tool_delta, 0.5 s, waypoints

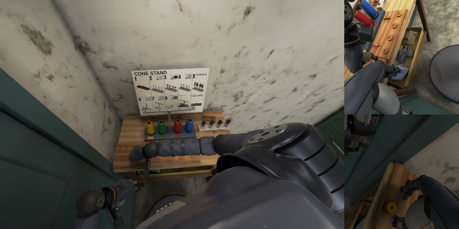R -189 760 254, 2 99 11, -100 0 10, 40, tips 15 19 124, 24 74 125, 6 74 125, -10 40 66, -21 39 59. L -199 683 56, -14 96 -24, -58 -28 -77, 96, tips 15 12 123, 21 -106 124, 4 -106 125, -13 -107 122, -28 -104 102. Base. Head -33 52. Camera 824, 0 79 61, 100 0 0

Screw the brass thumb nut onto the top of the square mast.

R504499510499500500492t501507500i500497500m500497500r500500498l500500500 L500500500 B500500500 E501500
